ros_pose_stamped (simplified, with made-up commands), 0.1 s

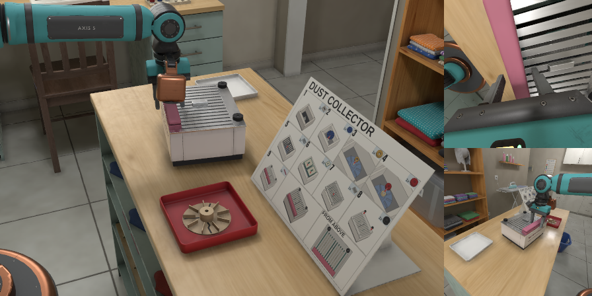R 636 -271 132, 0 0 -100, 83 -55 0, 56. Camera -144 -1240 775, 60 59 -54, 70 -71 1
pose: {position: {x: 0.6362, y: -0.2713, z: 0.1323}, orientation: {x: -0.882, y: -0.472, z: 0.000, w: 0.001}}
gripper: {position: 0.0563}

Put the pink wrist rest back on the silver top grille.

pose: {position: {x: 0.6358, y: -0.2709, z: 0.1389}, orientation: {x: -0.882, y: -0.472, z: 0.000, w: 0.000}}
